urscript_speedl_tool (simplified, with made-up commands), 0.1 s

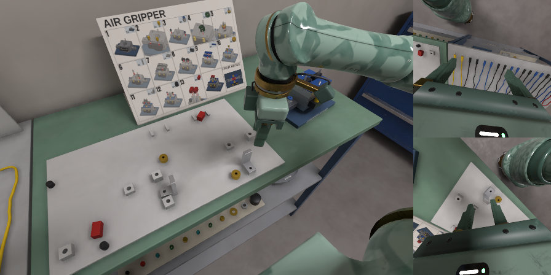R 117 336 307, 0 100 1, -12 1 -99, 37. L -447 194 -116, -1 100 0, -88 -1 -48, 110. Base. Head -29 49. Camera 1317, 0 75 66, 100 0 0

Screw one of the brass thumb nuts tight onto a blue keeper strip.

right: speedl(in_tool([-0.115, 0.123, 0.070, -0.01, -0.02, -0.46]), a=5)
right: rq_move(169)
left: speedl(in_tool([0.000, 0.000, 0.000, 0.00, 0.00, 0.00]), a=5)
left: rq_move(0)
set_base([0.000, 0.000, 0.00])
set_head([0.00, 0.00])
